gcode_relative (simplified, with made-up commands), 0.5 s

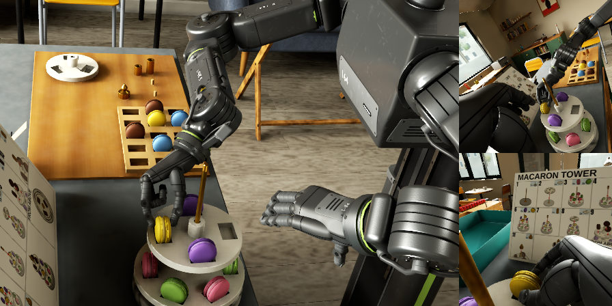R 489 182 150, -1 70 -71, 100 3 1, 11, tips 13 23 105, 12 56 106, 6 37 55, -8 35 50, -18 34 45. L 336 376 298, -3 -36 -93, -66 71 -25, 81, tips 13 10 103, 18 -89 104, 3 -90 105, -11 -90 102, -24 -88 86. Base. Camera 616 906 804, -24 -79 -57, -97 19 14

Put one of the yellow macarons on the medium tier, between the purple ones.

T1 G91 G1 X0.1 Y0.6 Z-0.2 A0.0 B0.0 C0.0 S0.0
T1 M100 (thumb) 0.3 -1.3 0.2
T1 M100 (index) 0.5 1.2 0.2
T1 M100 (middle) 0.3 -0.2 1.7
T1 M100 (ring) 0.1 -1.1 1.9
